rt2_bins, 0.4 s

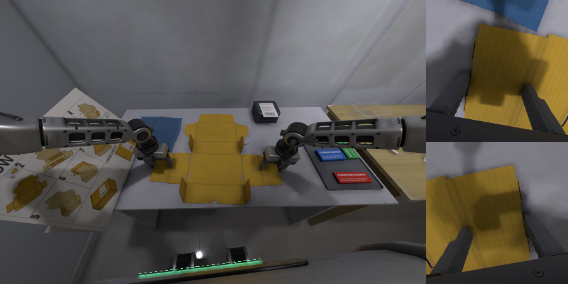R 388 -276 15, 1 6 -100, -13 -99 -6, 71. L 445 185 15, -1 -6 -100, -12 -99 6, 71. Base. Head -5 50. Camera 116 -7 544, 64 -6 -77, -9 -100 0

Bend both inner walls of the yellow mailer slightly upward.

0 129 131 141 128 128 128 93 127 124 141 128 128 128 92 128 128 128 128 128
